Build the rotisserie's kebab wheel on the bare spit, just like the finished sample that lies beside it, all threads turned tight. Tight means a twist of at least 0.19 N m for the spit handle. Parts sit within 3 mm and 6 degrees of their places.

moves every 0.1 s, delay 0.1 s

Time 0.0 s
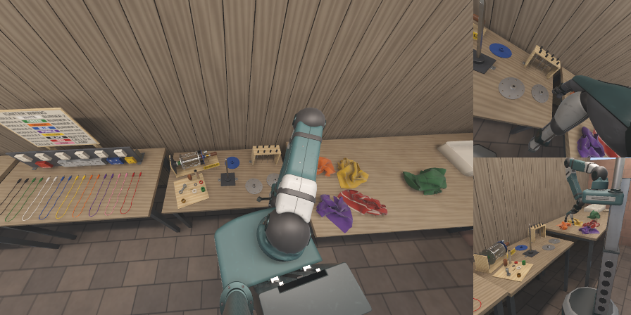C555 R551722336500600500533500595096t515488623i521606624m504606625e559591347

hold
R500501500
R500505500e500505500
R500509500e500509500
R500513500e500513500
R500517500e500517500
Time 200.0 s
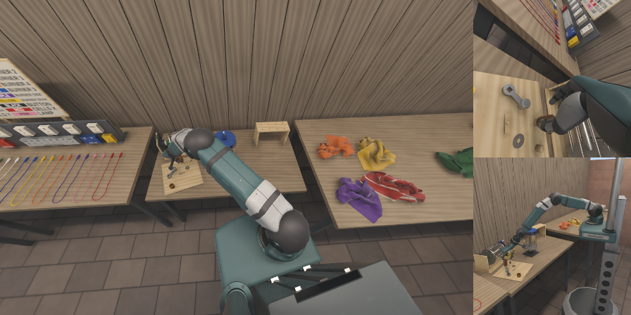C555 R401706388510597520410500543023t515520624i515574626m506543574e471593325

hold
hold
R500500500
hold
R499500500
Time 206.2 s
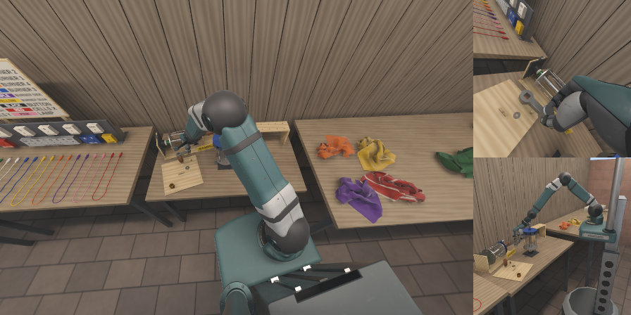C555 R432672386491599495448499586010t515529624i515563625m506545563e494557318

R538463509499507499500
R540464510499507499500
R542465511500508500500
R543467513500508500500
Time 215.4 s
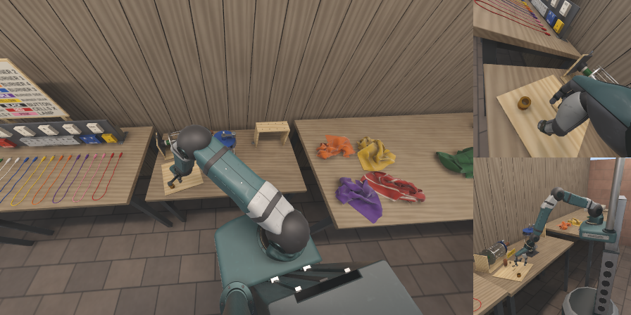C555 R410713360490599491434500575026t515518624i515575625m506543574e470584319

hold
hold
R493505498500499500500
R487511495500498500500
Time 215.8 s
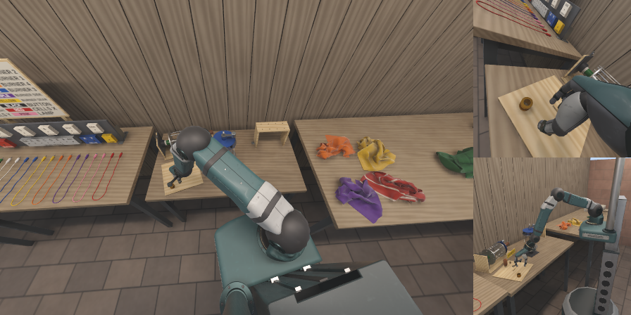C555 R409713359489599491433500575026t515518624i515575625m506543574e470584319

R482516493500497500500
R480518492500496500500t500504500i500496500
R484517492500497500500t501503500i501496500m500500499
R490515493500498500500t500503500i500497500m500501500
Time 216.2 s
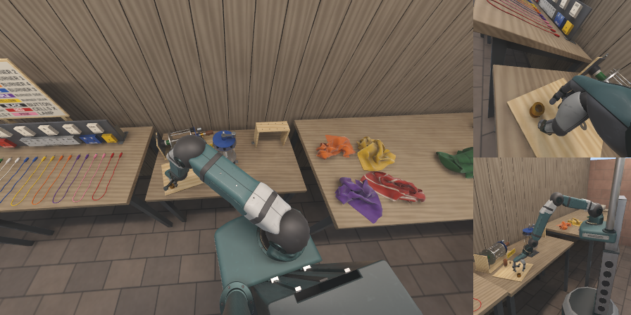C555 R401721356490599491430500571024t515520624i515574625m506543574e466592318

R494513495t500502500i500497500
R496510496t500506499i500494499m500500497
Rt500501500i500498500m499500500
R499501499i500502500m500500501
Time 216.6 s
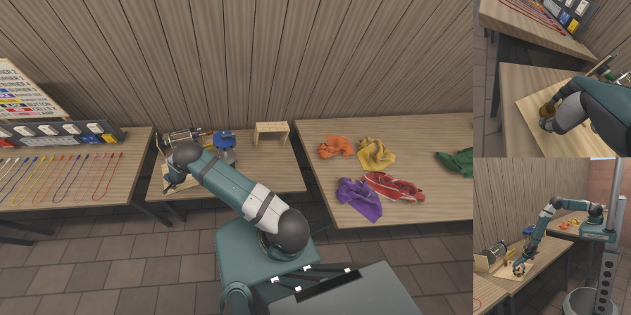C555 R399726354491599490429500570017t515524624i515569625m506544572e464598317

R500500500500500500500t500498501m500500502
Rt500503500i500496500
Rt500504500i500496500
Rt500505500i500496500
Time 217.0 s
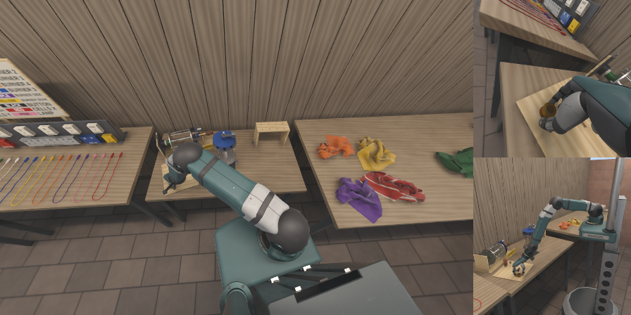C555 R398726354491599490429500570017t515524624i515569625m506544574e463598317

Rt500504500i500496500
Rt500503500i500496500
Rt500499500i500499500
Rt500503499i500496499m500500499
Rt501506498i501494498m500500497
hold
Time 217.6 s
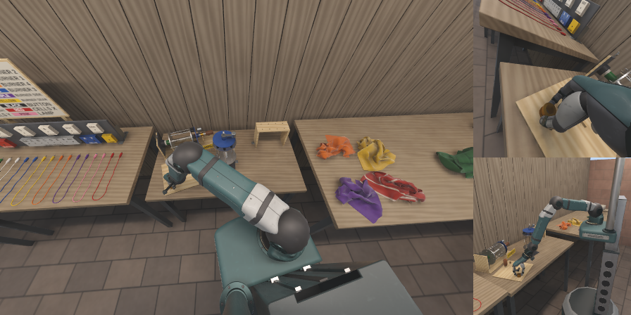C555 R398726354490599490429500570013t515527624i515566626m506544574e463598317

Rt500506499m500500497
Ri500495499m500500497
Rm500500497
Rm500500497
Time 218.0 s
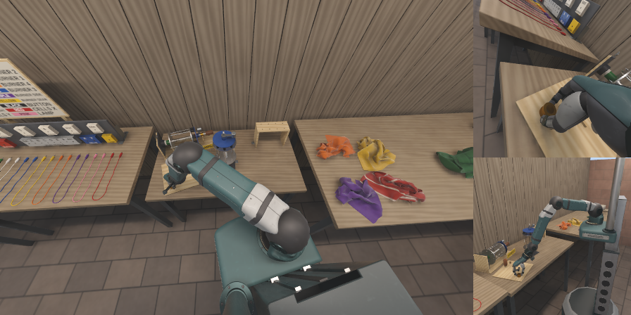C555 R398726354491599490429500570011t515528624i516565625m506544570e463598317

R500493500
R501482501i501494499m500500497
R507473504500501500500
R518468510500503500500
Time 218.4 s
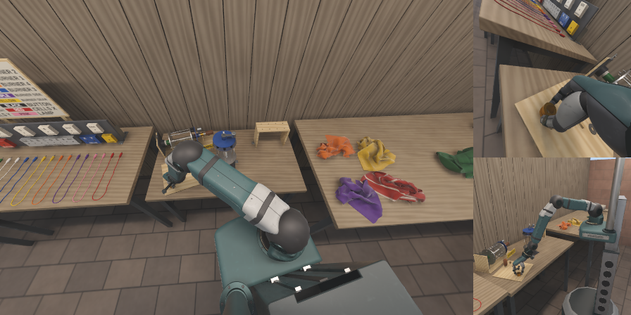C555 R398722354490599490429500570011t515529624i515565625m507544567e464595316

R526464516500505500500
R531462519500506500500
R534462520500507499500
R535462520500507499500
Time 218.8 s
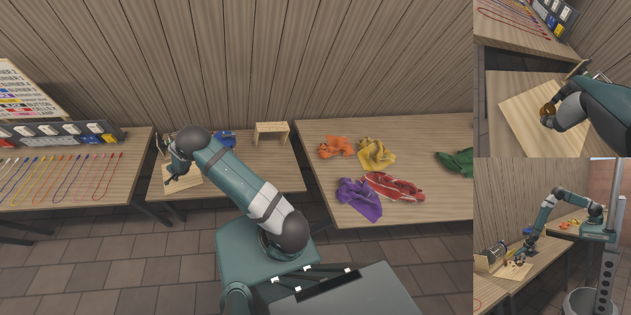C555 R409707360489599491434499575011t515528624i515565625m507544565e472580318

R534461521500507499500
R534461521500507499500
R535461521500507499500
R535461521499508499500
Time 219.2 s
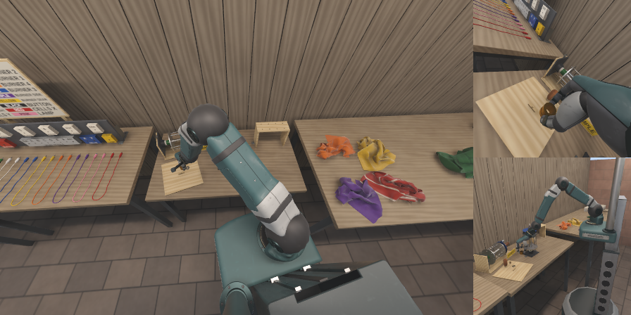C555 R423690369489599492442500582011t515528624i515565625m507544565e483565318

R534461521499508500500
R534461521500507500500
R535460521500507499500
R535461521500508499500
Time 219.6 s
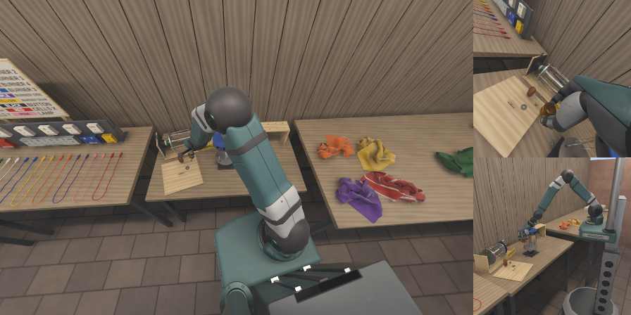C555 R438673378488599494452500588011t515528624i515565625m507544565e496553315

R536462521500508500500
R536463522500508500500
R537465523499509499500
R540467524499509499500
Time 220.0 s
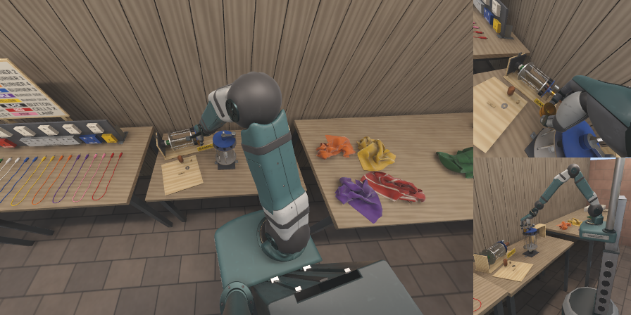C555 R453656387487599495463500593011t515528624i515565625m507544565e508544309

R543473525500509499500
R545482526500510500500
R542492524500509500500
R535501520500507500500
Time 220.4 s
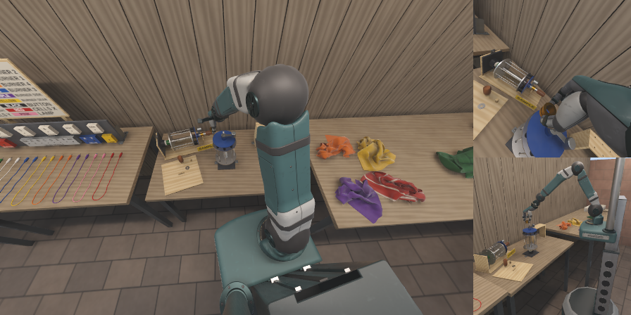C555 R471644397487599496477501597011t515528624i515565625m507544565e516540307

R524504513500505500500
R512503506
R505501501
hold
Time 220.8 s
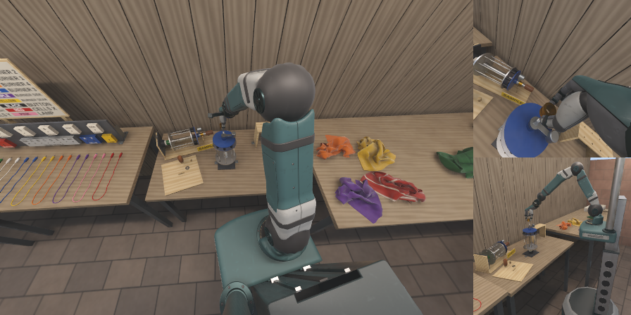C555 R481645403486599497485501599011t515528624i515565625m507544565e519541309

hold
R500500500500500500500
R500501500
R500507498
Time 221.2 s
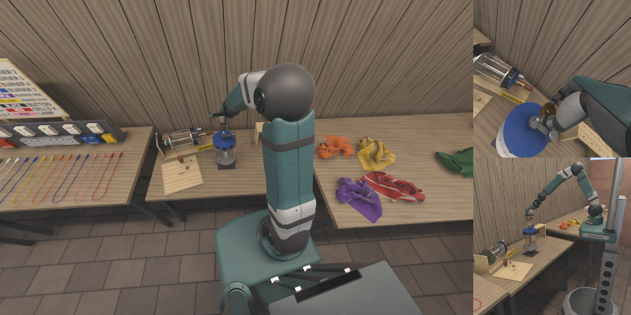C555 R481645403487599497485501599011t515528624i515565625m507544565e519541309

R501513497501501501500
R500514497
R500513499
R500513499
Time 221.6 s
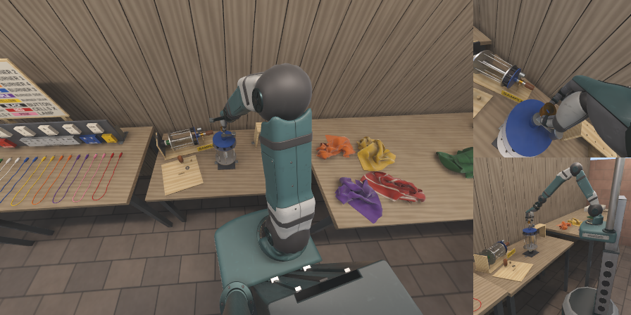C555 R481650402486599498486500599011t515528624i515565625m507544565e518542311

R500513500
R500511500
R500510500
R500510500
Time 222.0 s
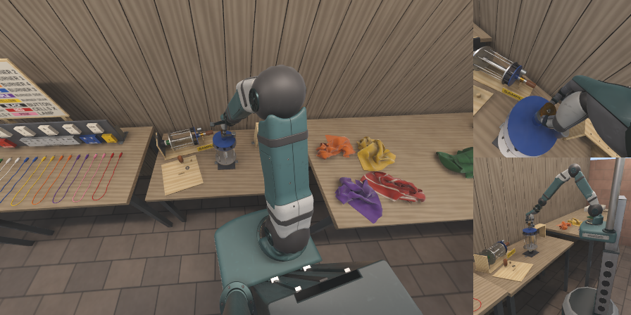C555 R481656402486599498486500599011t515528624i515565625m507544565e517544314

R500509500
hold
R500502500
hold
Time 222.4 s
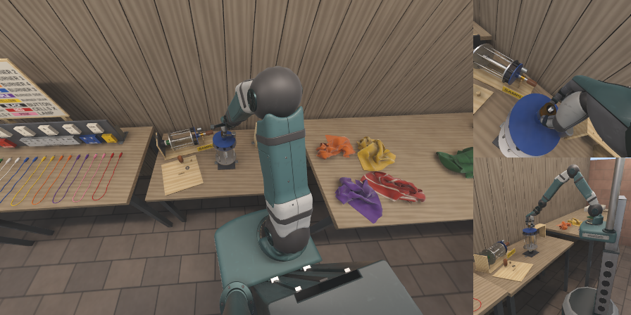C555 R481659402486599498486500599011t515528624i515565625m507544565e517545316

R500500500
Rt502505499m500501499
Rt501501500i500501500
Rt501489502i499515502m500500502
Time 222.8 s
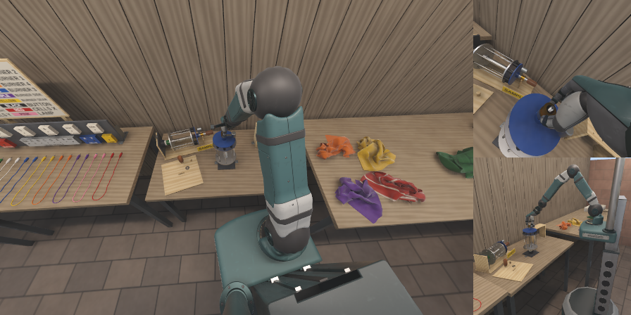C555 R481659402486599498486500599011t515528624i515565625m507544565e517545316

Rt500474502i499529501m500499505
Rt500468500i500535498m500498508
Rt500471497i501523497m500500507
Ri501513497
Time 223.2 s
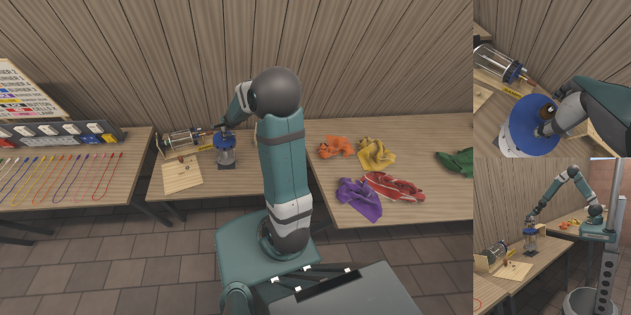C555 R481659402486599498486500599055t515501626i515598626m507543571e517545316

Rt500491498
hold
hold
R490495498500498500500
R478491496500496500500t500505502i500495502
